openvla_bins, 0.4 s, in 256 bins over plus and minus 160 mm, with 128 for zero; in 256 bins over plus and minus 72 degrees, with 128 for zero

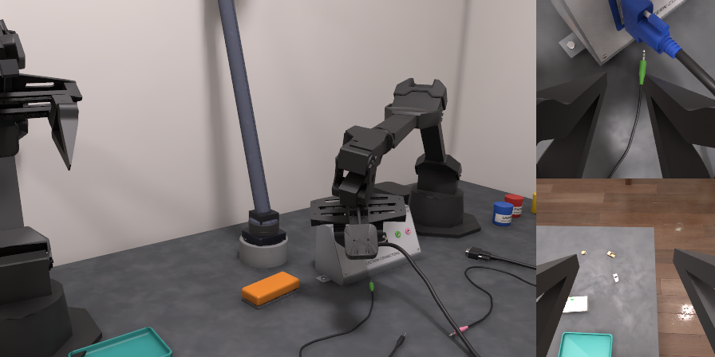R -239 -13 526, 48 77 -42, -77 15 -62, 66. L 156 117 904, 13 72 69, 99 -6 -13, 26. Camera 452, 1 -96 -27

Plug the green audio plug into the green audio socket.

128 128 128 128 128 128 255 139 159 137 141 150 131 100
